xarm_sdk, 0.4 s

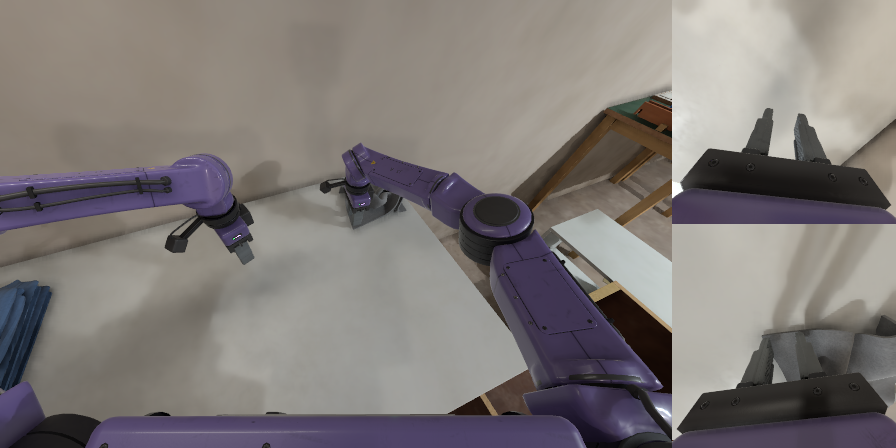R 629 -58 827, 0 0 -100, 96 26 0, 33. L 424 209 951, 0 0 -100, 76 66 0, 32. Base. Head 0 52. Camera 126 0 1426, 62 0 -78, 0 -100 0
right.set_servo_cartesian([629.3, -58.3, 827.2, 179.9, 0.1, 105.2])
right.set_gripper_position(296)
left.set_servo_cartesian([423.9, 208.5, 951.3, -179.8, 0.2, 130.9])
left.set_gripper_position(288)
base.move(0.0, 0.0, 0.0)
head.move(-0.1, 51.6)

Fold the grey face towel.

right.set_servo_cartesian([629.6, -58.3, 821.5, 179.9, 0.1, 105.2])
left.set_servo_cartesian([423.8, 208.4, 951.3, -179.8, 0.2, 130.9])
base.move(0.1, 0.0, 0.0)
head.move(0.0, 51.6)
